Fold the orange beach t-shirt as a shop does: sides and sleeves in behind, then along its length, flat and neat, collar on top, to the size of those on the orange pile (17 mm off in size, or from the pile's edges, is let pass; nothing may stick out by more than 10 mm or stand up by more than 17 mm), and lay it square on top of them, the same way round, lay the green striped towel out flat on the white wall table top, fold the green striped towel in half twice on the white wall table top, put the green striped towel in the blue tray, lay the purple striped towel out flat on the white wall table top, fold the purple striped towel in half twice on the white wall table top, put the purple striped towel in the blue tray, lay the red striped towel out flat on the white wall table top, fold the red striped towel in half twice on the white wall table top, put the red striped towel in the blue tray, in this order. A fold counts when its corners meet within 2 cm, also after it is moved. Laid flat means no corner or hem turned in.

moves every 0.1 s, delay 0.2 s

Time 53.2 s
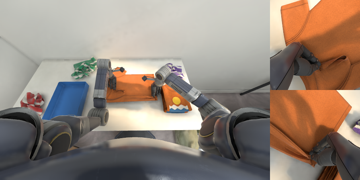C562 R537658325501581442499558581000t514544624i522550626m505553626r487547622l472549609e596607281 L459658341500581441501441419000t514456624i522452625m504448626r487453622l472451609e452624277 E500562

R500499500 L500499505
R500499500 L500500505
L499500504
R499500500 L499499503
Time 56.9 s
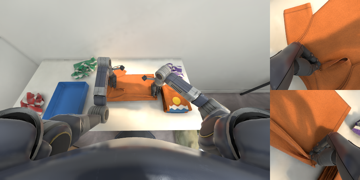C562 R537658326500582442499558582000t514544624i522551626m504553626r487548622l472550609e596607281 L459657345501582443501443418000t514456624i522451625m504447626r487452622l472450609e452622280 E500562

R500497504509500500500t502481501i499515499m500511500r501508499 L499497505509500500500t501521501i500486501m500487500l501489500
R499498505509500500500i500509500m500506500r500508500l501507499 L500498506510500500500t500512501i499490500m500493500l501493499
R499499505510500500500t500496500i500502500r500505500 L500499507510500500500t500503500m500498500r500498500l501496499
R499500506510500500500 L499500508510500500500
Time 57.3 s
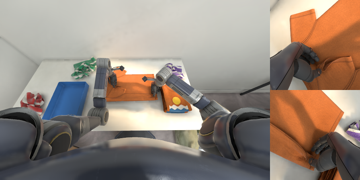C562 R537657328500588453500547588023t515528624i521566625m504566625r488562621l472566610e597607279 L459657348500588452501452412024t515473624i522435626m504433625r487433622l472433610e452623277 E500562

R500500507509500500500t500501500m500499500 L499500509510500500500
R500499507508500500500t500501500e503499496 L500500509509500500500
R500500507508500500500e503499497 L500499509508500500500
R500500508508500500500 L500500509507500500500
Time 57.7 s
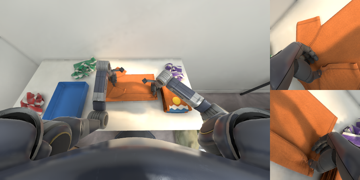C562 R537657332500594465500535594025t515527624i521567625m504567625r487567622l472569609e598609275 L459657353500594466501466406026t515474624i521432625m504433625r487432622l473430609e451625273 E500562

R499500508507499500500 L499500510507500500500
R499499509506499500500 L499500511506500500500
R500500509506500500500 L499500510506500500500
R500500508505501500500 L500500509505500500500
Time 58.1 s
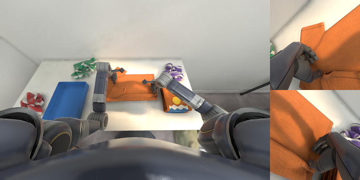C562 R537657336501597476499524597024t515527624i521567625m504566625r487567622l472569609e599609274 L459657358500597476501476403026t515474624i521432625m504433625r487432622l473430609e451626271 E500562

R500500506503500500500 L500500507504500500500
R499500504502500500500 L500499505
hold
L499500500
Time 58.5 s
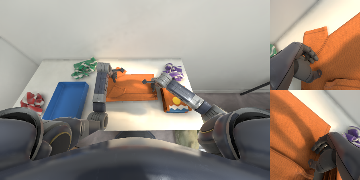C562 R537658340500598482499518598024t515527624i521567625m504566625r487567622l472569609e598609274 L459657362500598482501482402026t515474624i521432625m504433625r487432622l473430609e451626271 E500562

R500499499
hold
R500499500501500500500 L500498500501500500500
R500497504502500500500 L500496504502500500500
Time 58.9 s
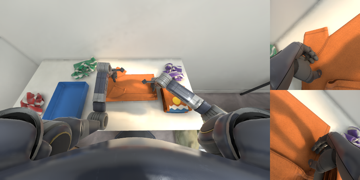C562 R537658341500598482499518598024t515527624i521567625m504566625r487567622l472569609e598609274 L459658362500598482501482402026t515474624i521432625m504433625r487432622l473430609e451626272 E500562

R499494508503500500500 L500493508503500500500
R500491515504500500500 L500490514504500500500
R500489520505500500500 L500488520505500500500
R499489523506500500500e499493513 L500488524506500500500
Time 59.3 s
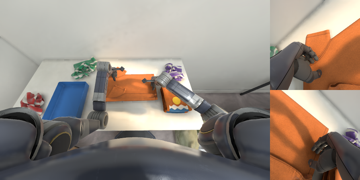C562 R536656344500599486499514599024t515527624i521567625m504566625r487567622l472569609e598609274 L459655365500599486501486401026t515474624i521432625m504433625r487432622l473430609e451625273 E500562

R499491526506500500500e498492515 L500490526506500500500
R500494528505500500500e496494515 L501494527505500500500
R500498528504500500500e495495516 L501498528504500500500
R500500529504500500500e494494516 L501501528504500500500
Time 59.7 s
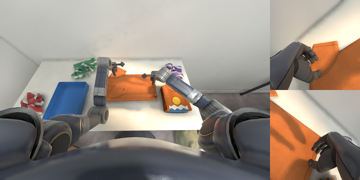C562 R536653355500600493499507600024t515527624i521567625m504566625r487567622l472569609e597607280 L459651377500600493501493400026t515474624i521432625m504433625r487432622l473430609e452623279 E500562

R499501529504500500500e493494516 L500502528504500500500
R499502526503500500500e492494515 L500504526503500500500
R500503523502500500500e492495514 L501506523502500500500
R500503519e494495511 L501505518
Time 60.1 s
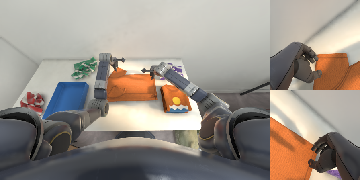C562 R536653368500600498499502600024t515527624i521567625m504566625r487567622l472569609e595604287 L459652390500600498501498400026t515474624i521432625m504433625r487432622l473430609e452618287 E500562

R500503513 L500504512
R500501506501500500500 L500502506
hold
L500498499501500500500
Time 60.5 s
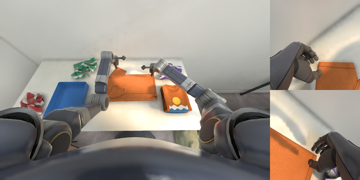C562 R536655376500600499499501600024t515527624i521567625m504566625r487567622l472569609e592602292 L460655397500600499501499400026t515474624i521432625m504433625r487432622l473430609e453614293 E500562

hold
R500500499 L500500498
R500502499 L499502498
R500504499 L499503498
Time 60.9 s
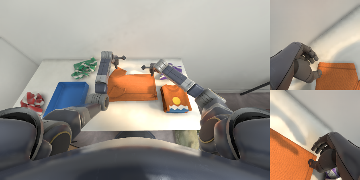C562 R536655376500600500499500600024t515527624i521567625m504566625r487567622l472569609e592602292 L460655397500600500501500400026t515474624i521432625m504433625r487432622l473430609e453613294 E500562

R500506498 L499506498
R501507498 L499508497
R501508498 L499509497
R501508498 L499508497
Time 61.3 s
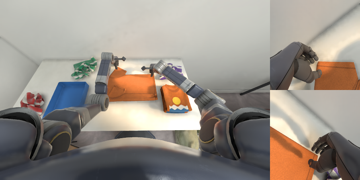C562 R537657376500600500499500600024t515527624i521567625m504566625r487567622l472569609e591603291 L460657397500600500501500400026t515474624i521432625m504433625r487432622l473430609e452614293 E500562

R500506499 L499506498
R501504499 L499504498
hold
R500502499
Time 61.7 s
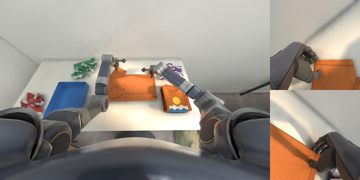C562 R537660375500600500499500600025t515527624i521567625m504566625r487567622l472569609e591604290 L459660396500600500501500400026t515474624i521432625m504433625r487432622l473430609e452615292 E500562

hold
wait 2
R500502497t500503500i500496500m500496500r500496500l500496500 L500502497t500496500i500503500m500504500r500505500l500504500
R500502495t500504500i500495500m500495500r500495500l500495500 L500502495t500495500r500506500
R500502494i500495500m500495500r500495500l500495500 L500502493i500504500m500505500r500506500l500505500
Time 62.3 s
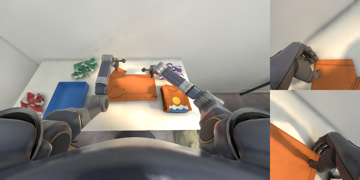C562 R537660376500600500499500600024t515527624i521567625m504566625r487567622l472569609e591604291 L459660396500600500501500400026t515473624i521432625m504433625r487432622l473430609e452615293 E500562

R500502493t500503500i500495500m500495500r500495500l501495500 L500502493t500496500i500504500m500505500r500506500l500504500
R500502493t500502501i500495500m500495500r500495500l501495500 L500502493t500497500m500505500r500506500l500504500
R500502493t500501501i500495500m500495500r500495500l500495500 L500502493i500504500m500505500r500506500l500504500
Rt500502501i500495500m500495500r500495500l500495500 Lt500498501i500504500m500505500r500506500l500504500
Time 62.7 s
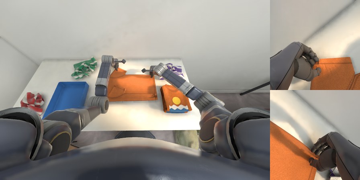C562 R537660374500600500499500600013t515533624i521561625m504560625r487561622l472563609e591605289 L459660395500600500501500400014t515467624i521437625m504439625r487440622l473436609e452616291 E500562

Rt499502501i500495500m500495500r500495500l500495500 Li500504500m500505500r500506500l500504500
Rt499503501i500494500m500495500r500495500l500495500 Lt500498501i500504500m500505500r500506499l500504500
Rt499504500i500494499m500495500r500494500l500495500 Lt500496500i500504500m500505500r500506499l500504500
Rt500506500i500493498m500494499r500494500l500495500 Lt500495500i500505500m500505500l500504500
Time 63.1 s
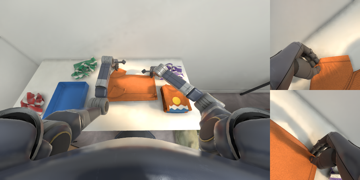C562 R537660373500600500499500600002t516537624i521555626m504554625r487554622l472556609e592606288 L459660393500600500501500400005t515463624i521441625m504445625r487447622l472441609e452617290 E500562

Ri500496499m500498499 Lt500495500i500505500m500506500l500505500
Rt501518494i499489496m500495497 Lt500494500i500506500l500505500
Rt503531485i497480492m501490495 Lt500498499i500506499l500505500
Rt505540477i497475488m501487493 Li500507498
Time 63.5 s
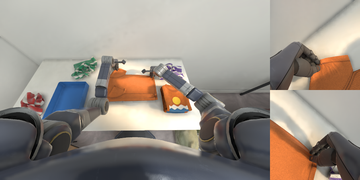C562 R537660373500600500499500600000t516539626i522553626m504552627r487547622l472550609e592605288 L459660393500600500501500400000t515461625i521445626m504450626r487453621l472446609e452617290 E500562

Lt502482493i499509496m501507496
Ri496476488 Lt504468486i498515493m501510494
Rt505539478i497475488 Lt506459478i497520490m502513493
Lt506465480m502509494
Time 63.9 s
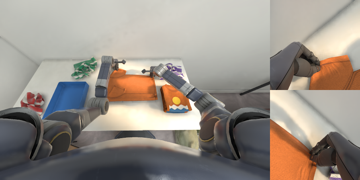C562 R537660373500600500499500600000t515540625i521552626m504550626r487547622l472549609e592605288 L459660393500600500501500400000t515461625i522449626m503451627r487453621l472451609e452617290 E500562

L500502498t506471483
Lt506475484
Lt505475484
hold
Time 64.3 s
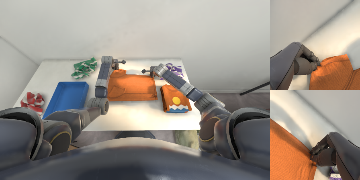C562 R537660373500600500499500600000t515541625i522553626m504550626r487547622l472549609e592605288 L459660393500600500501500400000t515446621i522451625m505454625r487453621l472451609e452617290 E500562

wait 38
R500500499501500500500 L500497498500500500500
R500498498502500500500 L500492497501500500500
R500495498503500500500e504499498 L500486496503500500500
R500493497504500500500 L500481494504500500500
R500491495504500500500 L500480489505500500500
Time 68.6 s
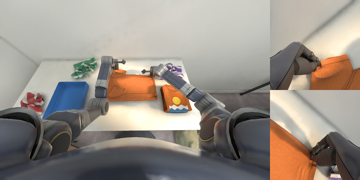C562 R537660372500600501499499600000t515541625i522553626m504550626r487547622l472549609e592606287 L459659392500600501501501400000t515446621i523451625m505454625r487453621l472451609e452617288 E500562

R500492493504500500500 L500479486505500500500
R500493493505500500500 L500481483504500500500
R499494493505500500500 L500483481504500500500t501499500i498505498m499499499r500496500l500497500
R500494493504500500500 L500485479504500500500t500502500i499503499m499498500l501496500
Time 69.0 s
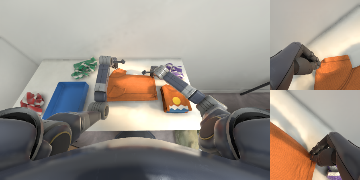C562 R537656371500600507499493600000t515541625i522553626m504550626r487547622l472549609e594606284 L459650389500600508501508400000t515446621i523451625m505454625r487453621l472451609e452620283 E500562

R500495493504500500500 L500486478504500500500t500503500i499503500m499498501
R500495492504500500500 L500488477504500500500t499504500i500503500m499498501
R500496492504500500500 L500490476503500500500t499508501i500501500m499497502
R500497492503500500500 L500491476503500500500t498509502i500499501m499496502
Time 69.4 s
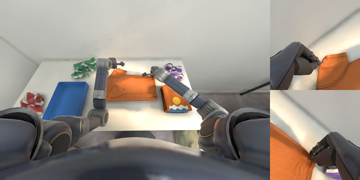C562 R537654368500599514499486599000t515541625i522553626m504550626r487547622l472549609e594609280 L460644380500599514501514401000t514447621i523449626m504453624r487450621l473448609e452624275 E500562

R499497492503500500500 L500493476503500500500t498506500i501500500
R500498491503500500500 L500494475503500500500t498506501i501500500m499496502
R500498491504500500500 L501495474503500500500t498505501
R500498491504500500500 L501497474504500500500t497505501i501498501
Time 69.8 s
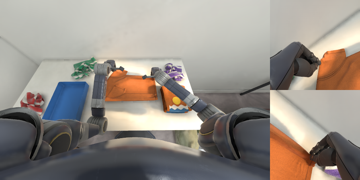C562 R537652366500598519499481598000t515541625i522553626m504550626r487547622l472549609e595611275 L460640370500598520501520402000t514450620i524450626m503454624r487449621l473447609e451628265 E500562

R499498491503500500500 L500498474504500500500
R499499491503500500500 L500499474503500500500i501498501
R500500492504500500500e501502489 L500501475503500500500t497505501
R500500492504500500500 L500502475503500500500
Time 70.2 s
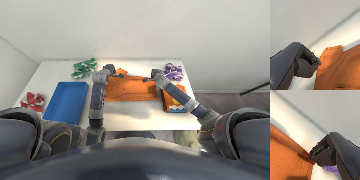C562 R537652362500597524499476597000t515541625i522553626m504550626r487547622l472549609e595614269 L460638360500597525501525403000t514451619i525450626m503454624r487449621l473447609e449629252 E500562

R500501491503500500500 L500503474503500500500i500498500
R500502491503500500500 L500505474504500500500t496505501
R500502491504500500500 L500506475504500500500
R499502492504500500500 L500509476503500500500t496505500i501497501
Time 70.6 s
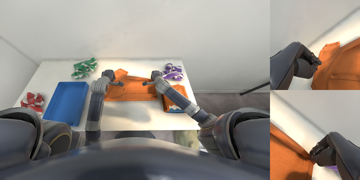C562 R537652359500596530500470596000t515541625i522553626m504550626r487547622l472549609e595615264 L460639349500595530501530405000t514451619i525450626m503454624r487449621l473447609e447629238 E500562

R500503492504500500500 L500511476504500500500
R500504492504500500500 L500512477504500500500e491488466
R500504492504500500500 L500514479504500500500
R500505493505500500500 L500516481505500500500
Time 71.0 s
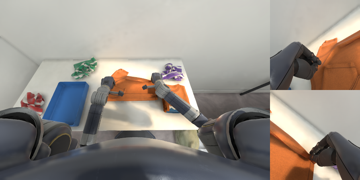C562 R537653356500594535500465594000t515541625i522553626m504550626r487547622l472549609e594617258 L460643339499593535501535407000t514452618i525448626m503454624r487449621l473447609e445625222 E500562

R500506494505499500500 L500519483505500500500i499501500
R500507495505500500500 L500520487505500500500i498502499
R500507497504500500500 L500518491504500500500t496502501
R499505498503500500500 L500515494503500500500i498501499m500501499
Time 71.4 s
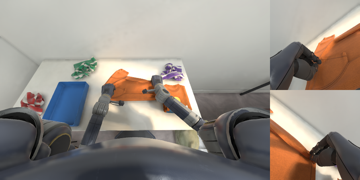C562 R537655354500591542499458591000t515541625i522553626m504550626r487547622l472549609e594618252 L460650331499591542501542409000t513455618i525447626m502451626r487449621l473447609e443619210 E500562

R499503498502500500500 L500511497503500500500t499488496i498508498m501504498
R500502498 L500506498t500483493i498510496m501506496
R500501499501500500500 Lt499492498i499504499m501504498
Lt499503501i499497501m501503498
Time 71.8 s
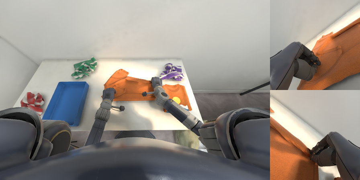C562 R537658353500589546499454589000t515541625i522553626m504550626r487547622l472549609e592619249 L460656329499588547501547412000t511455619i523451625m502449626r487449621l473447609e447616205 E500562

hold
hold
Lm501503499
hold
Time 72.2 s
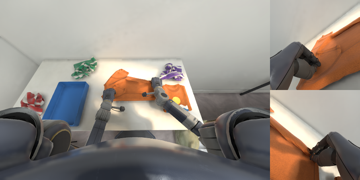C562 R537658353500588547499453588000t515541625i522553626m504550626r487547622l472549609e592619249 L461657328499588547501547412000t510454619i522452625m502448626r487449621l473447609e448616205 E500562

L500499500m501503499
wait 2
L499499499
Lt499500501
hold
L500500499
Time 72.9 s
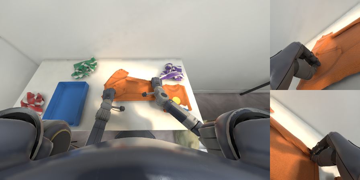C562 R537658353500588547499453588000t515541625i522553626m504550626r487547622l472549609e592619249 L461656329499588547501547412000t510455619i522452625m502448627r487449621l473447609e448616205 E500562

Li499500500
hold
hold
Li500501500
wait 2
R500498500499500500500 L499497501499500500500t500503501i500498501m500501499r500497501l499497501
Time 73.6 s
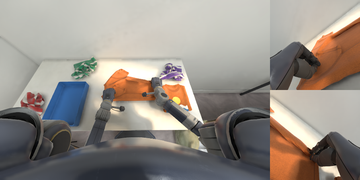C562 R537658353500588547499453588000t515541625i522553626m504550626r487547622l472549609e592619249 L460656329499588547501547412000t510454620i521451625m502448627r487449621l473447609e448616205 E500562

R500496501498500500500 L499492504498500500500t499514502i501489502m499492501r500491501l499492501
R501494502496500500500 L500487509496500500500t499523502i501480501m500483501r500480501l499483500
R501492503494500500500 L500482513494500500500t501522501i500483500m501485500r501485500l500483499
R500491505493500499500 L500481517493500500500t502513501i499486499m501489499r501491499
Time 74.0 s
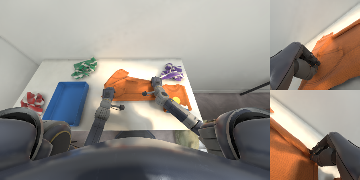C562 R537657354500589545499455589000t515541625i522553626m504550626r487547622l472549609e593619250 L460654330499589545501545411002t509463622i521447627m502444627r487443622l472441610e446617206 E500562

R500491506493500500500 L500481520493500500500t503505501i499492499m501494498r500495499l501494500
R500492507493500500500e498499515 L500483523493500500500
R500493508494500500500 L500486524492500500500t502500500m501498499
R500494508494500500500 L500489526492500500500t502500501
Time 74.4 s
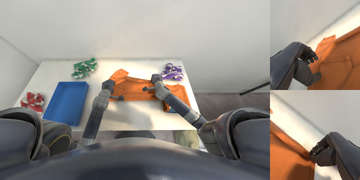C562 R538654356500594535499465594000t515541625i522553626m504550626r487547622l472549609e594618256 L460647338499594535501535406036t512480623i521429626m503429626r488429621l472426609e443623218 E500562

R500495510495500500500 L501490528493500500500
R500496511495500500500 L500492529493500500500t501499501
R500496511495500499500 L500493529493500500500
R499497511495500500500 L501496529494500500500t501499500
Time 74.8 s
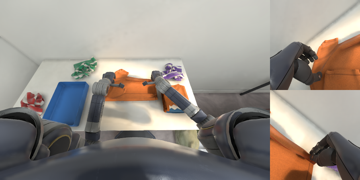C562 R537652360500596526499474596000t515541625i522553626m504550626r487547622l472549609e593616263 L461642350500597524501524403037t514480624i521428626m504428625r487428621l473425609e447629238 E500562

R499498511495500500500 L501499529495500500500
R500501510495500500500 L500501528495500500500
R500502510495500500500 L500503528495500500500
R500503510495500500500 L501506528496500500500
